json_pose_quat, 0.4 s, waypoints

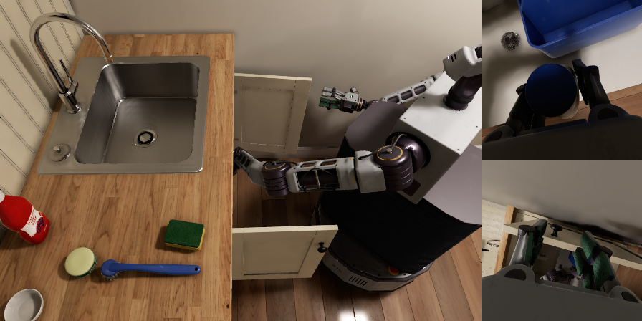R 519 -165 590, 88 47 2, 2 0 -100, 58. L 688 423 341, 43 39 -81, 67 -74 -1, 47. Camera -31 941 1792, 40 -39 -83, -71 -70 -1
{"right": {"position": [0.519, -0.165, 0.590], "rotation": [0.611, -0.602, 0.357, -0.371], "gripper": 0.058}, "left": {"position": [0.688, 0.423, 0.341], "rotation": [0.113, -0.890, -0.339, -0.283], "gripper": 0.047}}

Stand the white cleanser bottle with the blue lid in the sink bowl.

{"left": {"position": [0.609, 0.321, 0.433], "rotation": [0.112, -0.890, -0.340, -0.283], "gripper": 0.037}}
